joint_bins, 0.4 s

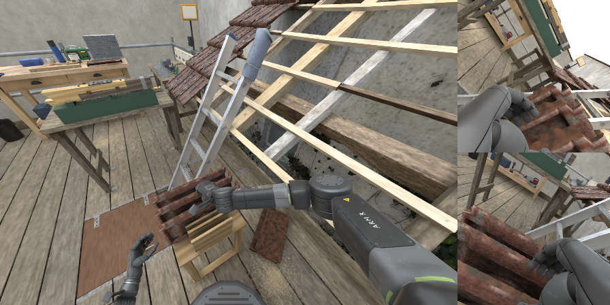R joints 68 11 -104 88 16 -44 85, 464 122 779, 10 23 -97, 85 48 20, 50, tips 15 14 124, 21 79 126, 4 79 126, -12 80 122, -27 82 109. L joints -3 0 46 46 128 -71 -47, 334 343 655, 75 -64 16, -65 -76 6, 46, tips 15 -16 125, 21 -78 125, 4 -78 125, -12 -79 122, -27 -80 109. Torso joints 301. Base. Head 0 40. Camera 89 5 1400, 74 0 -67, 0 -100 0

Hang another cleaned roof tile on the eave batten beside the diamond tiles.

109 121 123 100 106 146 137 132 128 128 128 128 128 128 128 128 128 128 128 128 128 128 128 128 128 128 129 128 128 128 123 128 128 128 128 128 128 128 128 128 128 128 128 128 128 128 128 128 128 128 128 128
